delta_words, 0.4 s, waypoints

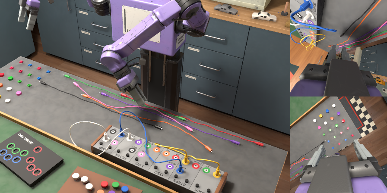R -555 718 1463, -34 90 -26, -60 0 80, 94. L -15 849 1051, 54 78 -31, 20 24 95, 20. Base. Camera 972, 0 62 79, 100 0 0

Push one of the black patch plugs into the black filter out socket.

R right 0 L right 16 down 75 away 2 tipaway 6 cw 16 tipright 23 B500500500
